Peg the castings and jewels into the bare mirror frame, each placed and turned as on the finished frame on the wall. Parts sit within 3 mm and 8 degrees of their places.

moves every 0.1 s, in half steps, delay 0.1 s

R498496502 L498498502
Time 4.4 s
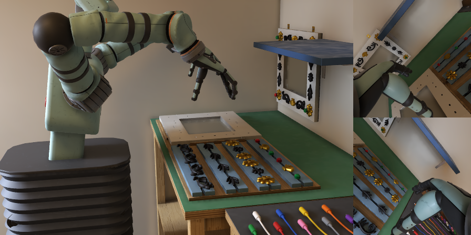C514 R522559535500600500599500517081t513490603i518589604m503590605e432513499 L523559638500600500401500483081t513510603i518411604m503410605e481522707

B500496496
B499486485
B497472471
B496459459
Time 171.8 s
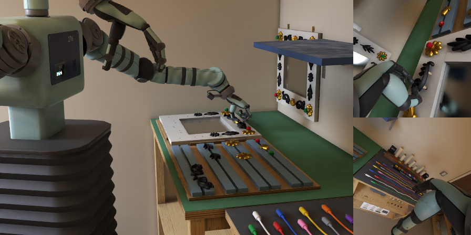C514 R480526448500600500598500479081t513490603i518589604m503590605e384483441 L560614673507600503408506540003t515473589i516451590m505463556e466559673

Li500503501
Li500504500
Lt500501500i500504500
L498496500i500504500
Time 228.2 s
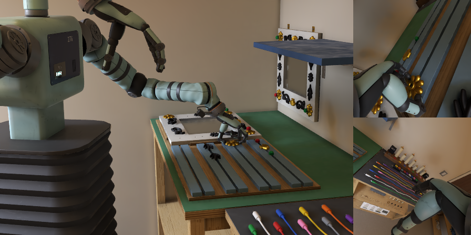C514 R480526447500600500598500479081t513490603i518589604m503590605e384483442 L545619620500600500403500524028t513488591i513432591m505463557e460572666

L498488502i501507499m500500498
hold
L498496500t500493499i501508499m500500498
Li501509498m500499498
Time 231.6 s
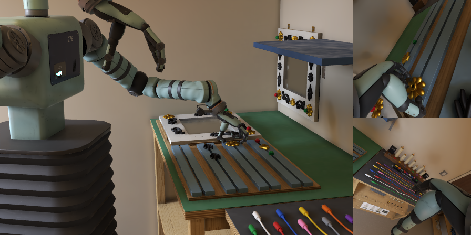C514 R480526447500600500598500479081t513490603i518589604m503590605e384483442 L545618619500600500405500530032t513491592i513430593m505463562e461571666

L498504500
hold
Li500499500
Lt501498499i500502499
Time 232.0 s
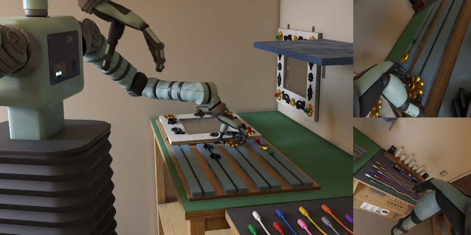C514 R480526447500600500598500479081t513490603i518589604m503590605e384484441 L545619619500600500405500530032t512491592i513430592m505463562e461572666

Lt501496499i501505499
Lt501496499
Lt500501500i500501500
Lt500498500i500503499m500500499
Lm500500497
Lt500495499i500505499
Lm500500497
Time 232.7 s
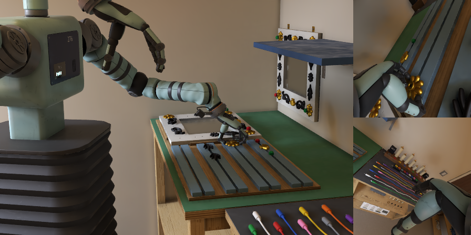C514 R480526447500600500598500479081t513490603i518589604m503590605e384484441 L545619618500600500405500530029t513489591i513432591m505463561e461572666

L498498502m500500498
L498498502i501505500m500500498
L498498502i501506500
L498494502
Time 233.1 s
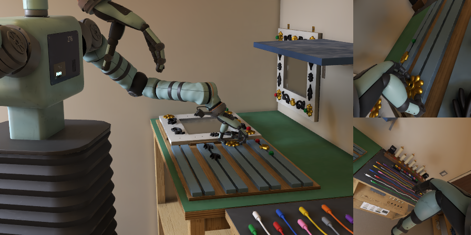C514 R480526447500600500598500479081t513490603i518589604m503590605e384484441 L545619618500600500405500530028t513488591i513432591m505463558e461572666

L498492502
L498490502
L498490500t500496499i501507498m500500499
L498492500
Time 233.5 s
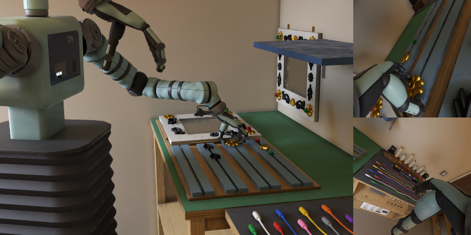C514 R480526447500600500598500479081t513490603i518589604m503590605e384483442 L545618619500600500405500530027t513488591i513432592m505463558e461571666

Lt500495499i501508498m500500498
hold
Lt500493499i501510498m500500498
L498494502
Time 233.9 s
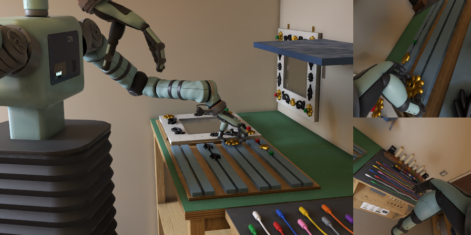C514 R480526447500600500598500479081t513490603i518589604m503590605e384483442 L545618618500600500405500530027t513488591i513432592m505463556e461571666

L498478502
L491462504i501509497m500499498
L460454516500498500500
L427458530500498498500
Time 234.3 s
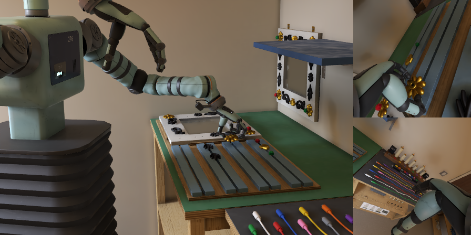C514 R480526447500600500598500479081t513490603i518589604m503590605e384483442 L543612619500600500405500530028t513489591i513433592m505463554e461569668

L404474542498498498500
L390488547498496500500e405480558
L386496548500496500500e396478552
L387502546500498498500
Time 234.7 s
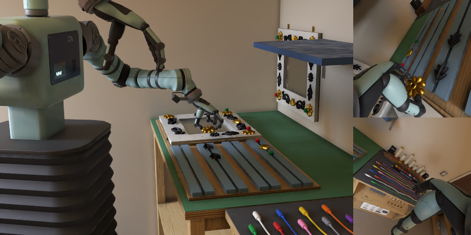C514 R480525448500600500598500479081t513490603i518589604m503590605e384483442 L522607629502600500404502527028t513489591i513433591m505462553e445565681

L396510542
L409516537500498500500
L442526523
L475530511
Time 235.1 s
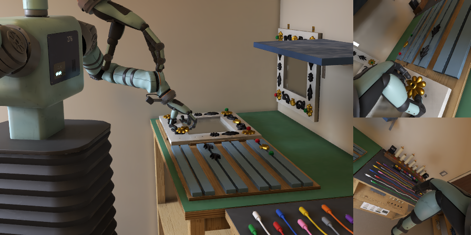C514 R480526448500600500598500479081t513490603i518589604m503590605e384484441 L501610637503600500404503526028t513489591i513433591m505462553e422559689

L493520505
hold
hold
hold
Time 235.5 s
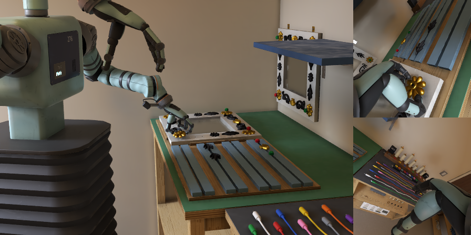C514 R480526448500600500598500479081t513490603i518589604m503590605e384483441 L500614638503600500404503526028t513489591i513433591m505462553e418560689

L500498500482496507500
L500498502469494512500
L502498502478496508500
L502500500
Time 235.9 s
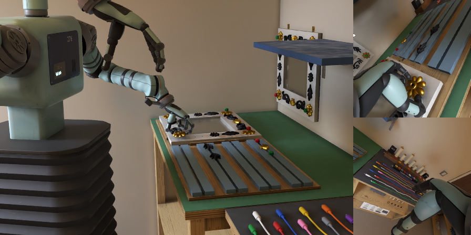C514 R480526447500600500598500479081t513490603i518589604m503590605e384483441 L500614638497599487403501523028t513489591i513433591m505462553e419557690

L500500500
L498498500500500500500
hold
hold
L500498502498500502500
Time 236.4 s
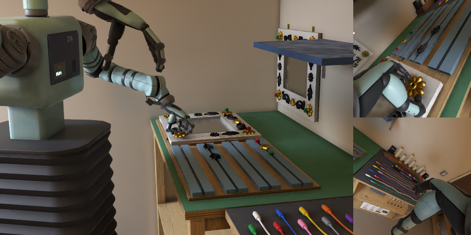C514 R480526447500600500598500479081t513490603i518589604m503590605e384483441 L500615638497599485403500523028t513489591i513433591m505462553e419556690

L500498502496500501500
L500502500
L498504500498502500500
L498502500
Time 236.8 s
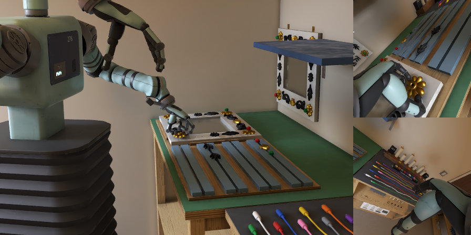C514 R480526448500600500598500479081t513490603i518589604m503590605e384483441 L500616638496598483403500524028t513489591i513433591m505462553e419556691

hold
hold
L500502500
L500508500t501493499i501506499
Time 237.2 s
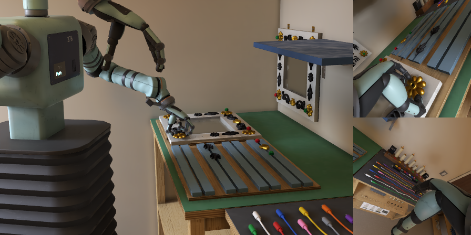C514 R480526448500600500598500479081t513490603i518589604m503590605e384483441 L500616638496598483403500524028t513489591i513433591m505462553e419556690

Lt500498500i500502500
L498500502t500501500i500499500
Lt499502500
Li500497500
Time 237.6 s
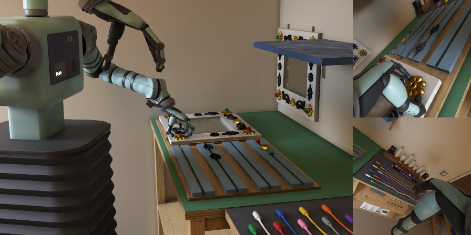C514 R480526448500600500598500479081t513490603i518589604m503590605e384483441 L500617638496598483403501524030t512490591i513433591m505462553e419557690

Lt500503501i500497501
Lm500500502
Lm500500505
Lm500501506
hold
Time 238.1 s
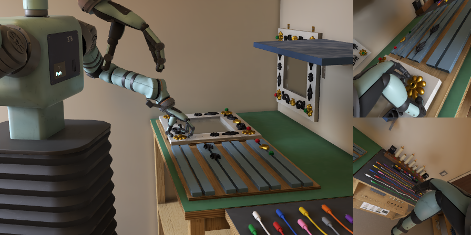C514 R480526448500600500598500479081t513490603i518589604m503590605e384483441 L500617638496598483403500524033t513492592i513430592m505463557e419557690

hold
L502478498
L509460496500498500500t500497498i500502499m500500503
L538458483502492500500t500495498i500504499
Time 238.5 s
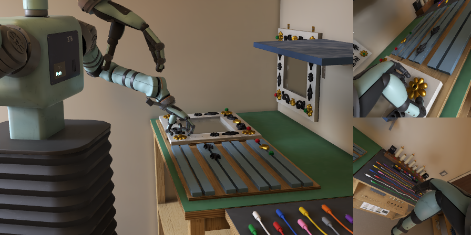C514 R480526448500600500598500479081t513490603i518589604m503590605e384483441 L500614638496598483403500524033t513492592i513430592m505463559e419556691

L572462468504488499500i500504499
L596476458506484499500t501495500i501505500m500500501
L608490452508482500500t500497500i500502500e605560446
L610496449509482498500t500499500i500502500e606556432
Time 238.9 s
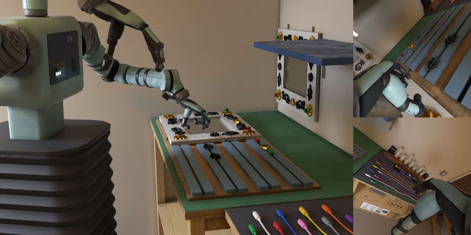C514 R480526448500600500598500479081t513490603i518589604m503590605e384484441 L520608629498599487401500512024t513486591i514436592m505464562e440564683

L610496449509484498500i500502500e605542423
L608494450509482498500t501497499i501505498m500500498
L608496450508482500500t500501500i500501500m500500501
L608498450508482500500t501499500i500499500m500500501
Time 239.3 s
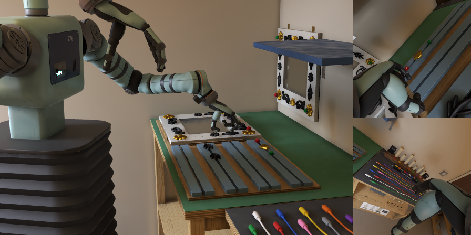C514 R480526447500600500598500479081t513490603i518589604m503590605e384483441 L542608619499600492400499500021t513485590i514439591m505464561e457570670

L608500452509482498500m500500501
L601506455509484498500
L586514460508486500500
L552524476
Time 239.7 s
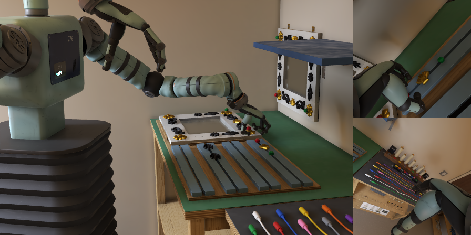C514 R480526447500600500598500479081t513490603i518589604m503590605e384483442 L567610608499600499401499486021t514484590i514437591m505464562e480568644

L520530492502496498500
L504520501
hold
hold
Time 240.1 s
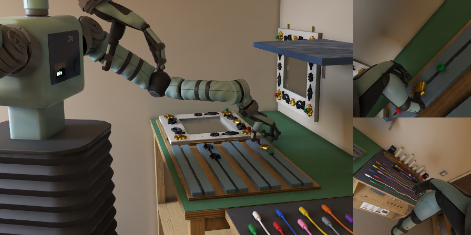C514 R480526447500600500598500479081t513490603i518589604m503590605e384483442 L570614606499600500401499485021t514484590i514437591m505464562e482567639

hold
L498510502
L498518502
L498518502
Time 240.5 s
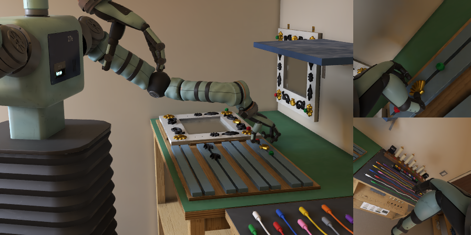C514 R480526447500600500598500479081t513490603i518589604m503590605e384483442 L570617606500600500401500485021t514484590i514437591m505464562e482568639

L498514502
L498512502
L498510502
L498506502
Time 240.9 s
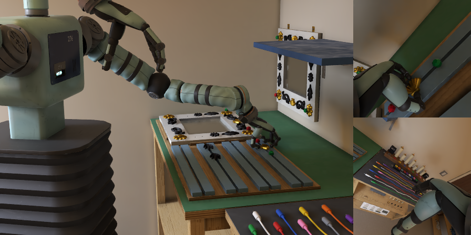C514 R480526447500600500598500479081t513490603i518589604m503590605e384483442 L570620606500600500401500485021t514484590i514437591m505464562e482568638

hold
L498504502500502500500i500500501
Lt500498500i500502501
Lt500495500i500504501
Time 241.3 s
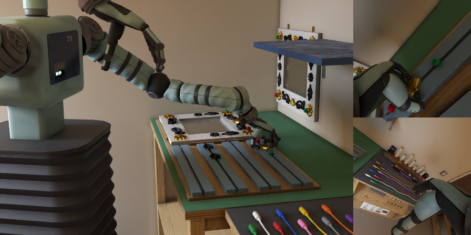C514 R480526447500600500598500479081t513490603i518589604m503590605e384483442 L570620606500600500401500486021t514484590i514437590m505464562e482569638

hold
Li500504501
Lt500502500i501504501
Li500504501
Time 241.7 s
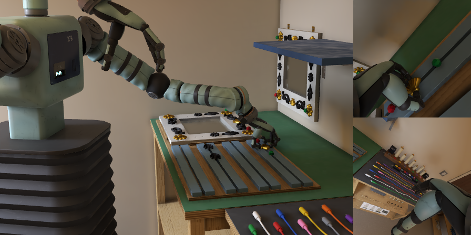C514 R480526447500600500598500479081t513490603i518589604m503590605e384483442 L570620606500600500401500486017t514481590i514441591m505464562e482569638

Lt500501500i500500501
Lt500496500i500501500m500500499
Lt500493499i500503499m500500497
Lt501493499i501505499
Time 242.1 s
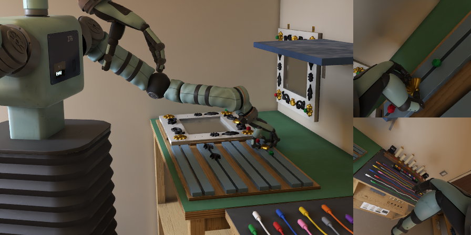C514 R480526447500600500598500479081t513490603i518589604m503590605e384483442 L570620606500600500401500486017t514482590i514442591m505464562e482569638

Lt501493498i501507498m500500497
L498502502m500500497
L498500502
hold
L498498502m500500497
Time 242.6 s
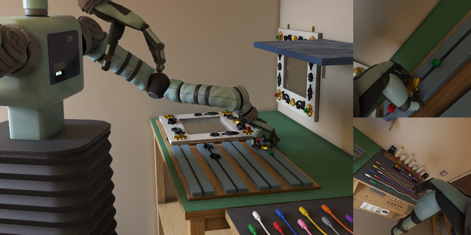C514 R480526447500600500598500479081t513490603i518589604m503590605e384483442 L570620606500600500401500486016t514481590i514441591m505463558e482569638

L498494502
L498492502
L498490502m500500498
L498488502
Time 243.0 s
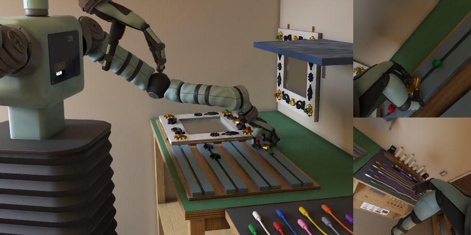C514 R480526447500600500598500479081t513490603i518589604m503590605e384483442 L570619606500600500401500486016t514481590i514441591m505463555e482569639

hold
Lm500499499
hold
hold
L498480502
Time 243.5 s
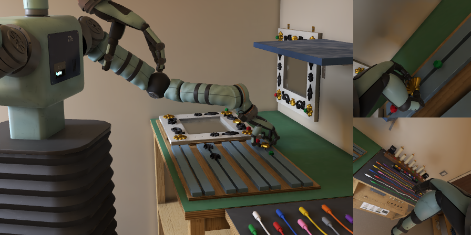C514 R480526447500600500598500479081t513490603i518589604m503590605e384483442 L570618606500600500401500486016t514481590i514441591m505463553e482568639

L493462505500504500500
L474456525500528500500
L450456547500556500500
L430470563498578500500
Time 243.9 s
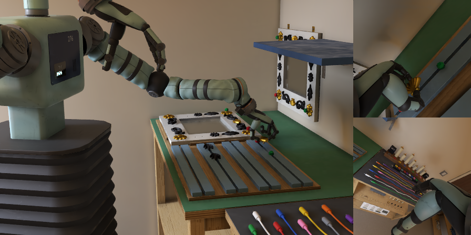C514 R480526447500600500598500479081t513490603i518589604m503590605e384483442 L568612608500600501400500494016t514481590i514441591m505462553e480568645

L420486574498592502500
L415494579498598502500
L417496577498600500500
L417498575498598500500
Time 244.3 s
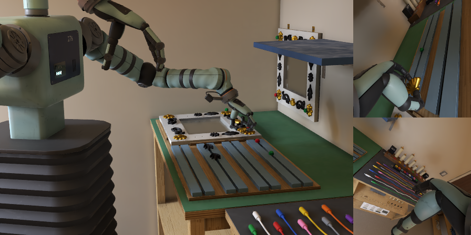C514 R480525448500600500598500479081t513490603i518589604m503590605e384483442 L549608625500600500423500564016t514481590i514441591m505462553e465560672

L417498575498598502500
L417496575498600502500
L417496575498598502500
L415498577500598502500
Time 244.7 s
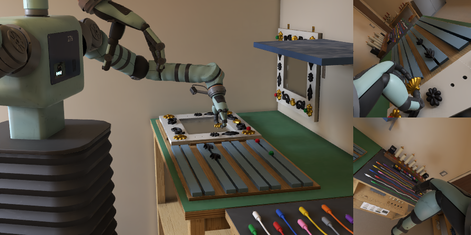C514 R480526447500600500598500479081t513490603i518589604m503590605e384483441 L534608640501600499478501598016t514481590i514441591m505462553e461557678

L415498577500600502500
L415496577500600502500
L417496575502598502500
L415498575502598502500
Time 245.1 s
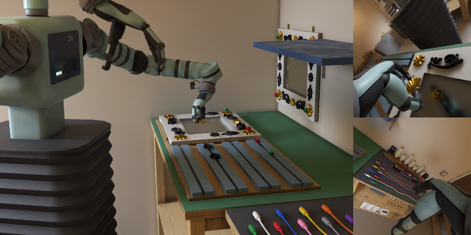C514 R480526448500600500598500479081t513490603i518589604m503590605e384483441 L516608657501600498550501587016t514481590i514441591m505462553e459552681

L415502575502596502500
L423510568502588502500
L436520556501574504500e472484519
L460528535502546502500e488492510
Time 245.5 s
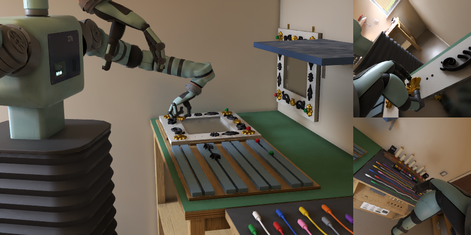C514 R480526448500600500598500479081t513490603i518589604m503590605e384483441 L499609673500600499594501533016t514481590i514441591m505462553e453547686

L483528515502520502500
L495516503
hold
hold
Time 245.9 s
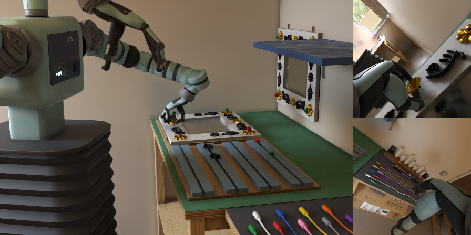C514 R480526448500600500598500479081t513490603i518589604m503590605e384484441 L494615677498600500599502512016t514481590i514441591m505462553e452547687

hold
hold
hold
L498498498
